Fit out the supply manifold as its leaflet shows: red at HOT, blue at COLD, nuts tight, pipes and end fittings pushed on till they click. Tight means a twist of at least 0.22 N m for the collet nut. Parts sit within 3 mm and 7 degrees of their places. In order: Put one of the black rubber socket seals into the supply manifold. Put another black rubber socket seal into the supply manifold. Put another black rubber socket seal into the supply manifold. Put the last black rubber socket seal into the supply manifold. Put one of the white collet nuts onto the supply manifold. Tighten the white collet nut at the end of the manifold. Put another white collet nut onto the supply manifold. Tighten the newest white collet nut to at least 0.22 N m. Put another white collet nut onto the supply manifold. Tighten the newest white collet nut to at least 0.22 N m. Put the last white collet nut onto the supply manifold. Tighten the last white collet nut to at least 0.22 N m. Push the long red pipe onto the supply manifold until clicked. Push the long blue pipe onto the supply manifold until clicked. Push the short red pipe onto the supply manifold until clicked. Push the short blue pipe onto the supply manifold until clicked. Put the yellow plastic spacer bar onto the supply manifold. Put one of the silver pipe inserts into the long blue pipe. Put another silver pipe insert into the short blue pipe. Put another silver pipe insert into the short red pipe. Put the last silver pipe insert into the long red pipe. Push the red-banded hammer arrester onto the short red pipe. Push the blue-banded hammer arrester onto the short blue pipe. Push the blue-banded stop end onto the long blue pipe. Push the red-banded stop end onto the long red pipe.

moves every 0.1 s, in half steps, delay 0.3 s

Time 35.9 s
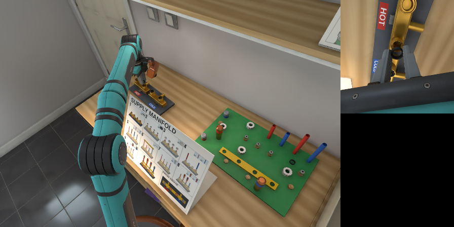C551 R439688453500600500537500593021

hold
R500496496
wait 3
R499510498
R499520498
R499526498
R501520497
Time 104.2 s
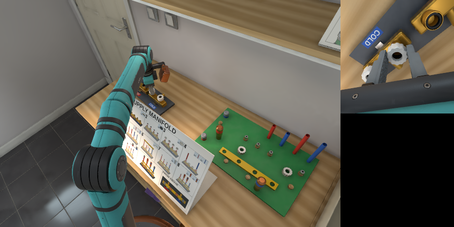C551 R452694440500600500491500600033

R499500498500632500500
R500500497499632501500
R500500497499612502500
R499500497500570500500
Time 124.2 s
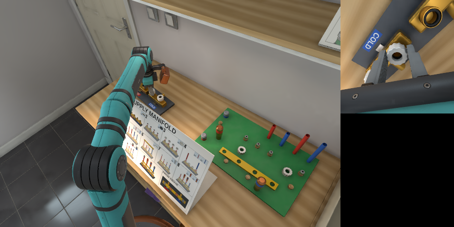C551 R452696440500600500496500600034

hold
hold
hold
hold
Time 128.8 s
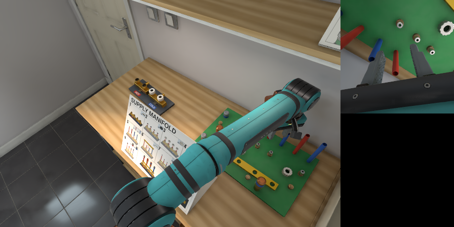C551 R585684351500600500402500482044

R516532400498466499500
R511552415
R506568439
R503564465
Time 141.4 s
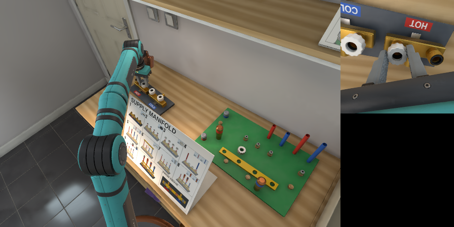C551 R439694453500600500418500557033

R499500497500634500500
R501500498500634500500
R500500498500632500500
R500500498500632500500
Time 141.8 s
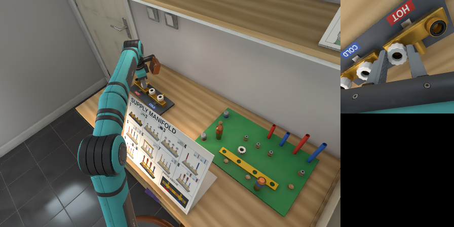C551 R439694453500600500475500597033

R499500498500632500500
R501500497500634500500
R500500497500632500500
R500500497500612500500
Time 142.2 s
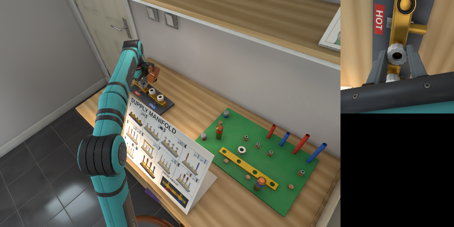C551 R439694453500600500561500579033

R499500497500570500500
R501500498500530500510
hold
hold
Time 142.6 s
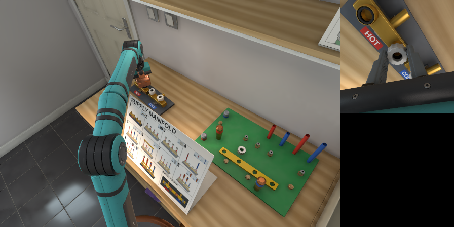C551 R439695453500600500596500526033

hold
R499494496500480500500
R499494496500438500500
R499494496500396500500
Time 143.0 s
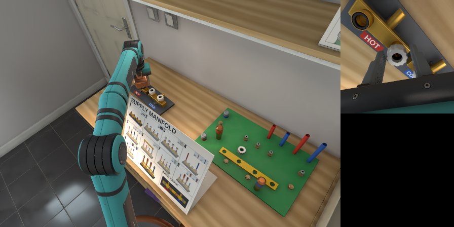C551 R440695453500600500598500520043

R501494498500374500500
R501496498500368500500
R500496497500368500500
R499496496500368500500
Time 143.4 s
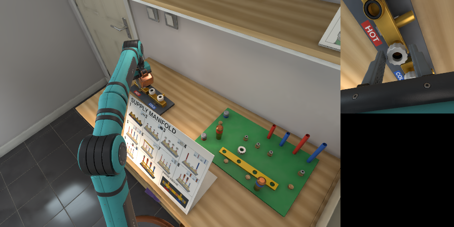C551 R439695453500600500576500565043

R498496496500368500500
R500496498500368500500
R500498498500368500500
R500496498502368500500
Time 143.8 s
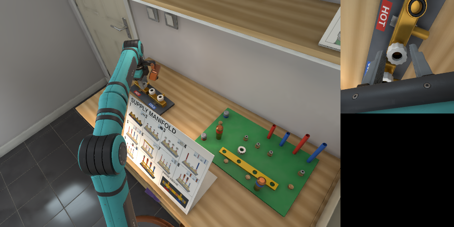C551 R439694453500600500515500599043

R499496497502368501500
R499496497502368501500
R500498497500368500500
R501498497500368500500
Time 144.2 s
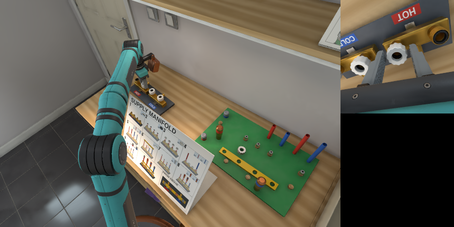C551 R439694453500600500438500578043

R501496497500368500500
R499496496500368500500
R500496496500368500500
R498496498500368500500
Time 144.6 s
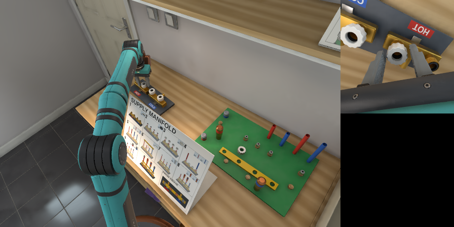C551 R439695453500600500400500509043

R501496498500368500500
R501496498500370500500
R500498497500370500500
R501498497498368501500
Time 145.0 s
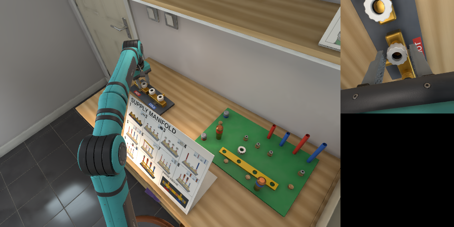C551 R439694453501600500426500433043

R499498498498368501500
R500496498500368500500
R498496498500368500500
R499496496500368500500
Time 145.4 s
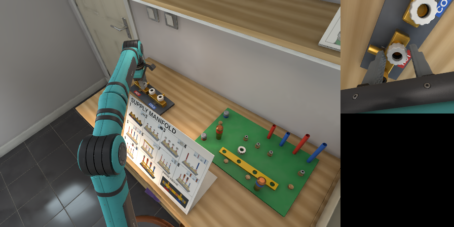C551 R439695453500600500497500400043

R499496497500368500500
R500498497500372500500
R500496497500404500500
R501496497500448500481
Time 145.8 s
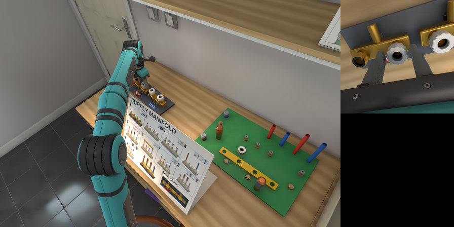C551 R439695453500600500571500429043

hold
hold
hold
hold
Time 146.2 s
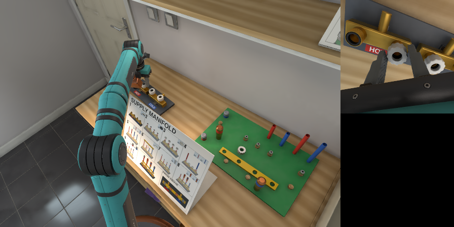C551 R439694453500600500597500475033

hold
R500498498500546500500
R500498498500592500500
R499498496500626500500
R499498498500630500500
R500498497500632500500
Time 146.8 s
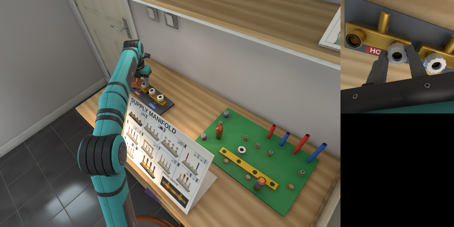C551 R439694453500600500592500462033

R500498497500632500500
R499498497500632500500
R499498498500632500500
R500498496500632500500
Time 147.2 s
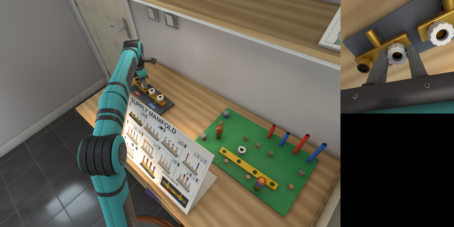C551 R439695453500600500537500407033

R499498496500632500500
R499498498500632500500
R501498497500632500500
R500498497500632500500
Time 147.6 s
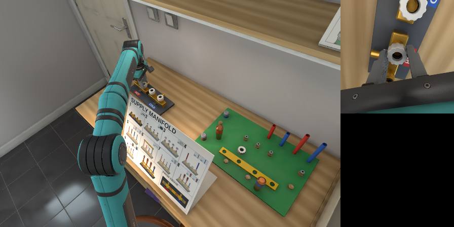C551 R439695453500600500457500410033

R500498497500632500500
R499498497500632500500
R498498498500632500500
R500498496500632500500
